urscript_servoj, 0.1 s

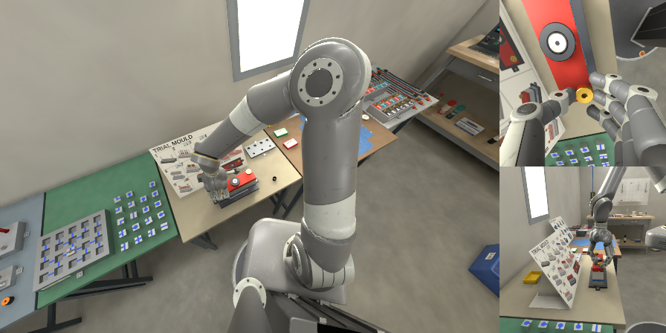R joints -15 32 48 126 -51 45 -121, 290 359 140, 0 0 -100, -93 -36 0, 23, tips 0 -22 176, 30 18 177, 0 25 179, -30 18 177. Torso joints 865. Base. Camera 7 168 859, 51 9 -85, 17 -99 0
servoj([-0.2667, 0.5613, 0.8420, 2.1912, -0.8904, 0.7836, -2.1155])
rq_move(216)
set_thumb([0.000, -0.022, 0.176])
set_index([0.030, 0.018, 0.177])
set_middle([0.000, 0.025, 0.179])
set_ring([-0.030, 0.018, 0.177])
set_torso([0.865])
set_base([0.000, 0.000, 0.0000])

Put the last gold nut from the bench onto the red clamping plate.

servoj([-0.3350, 0.5193, 0.7522, 2.1951, -0.7950, 0.7435, -1.6949])
rq_move(241)
set_thumb([0.000, -0.019, 0.175])
set_index([0.030, 0.019, 0.177])
set_middle([0.000, 0.019, 0.178])
set_ring([-0.030, 0.019, 0.177])
set_base([0.000, 0.000, -0.0002])
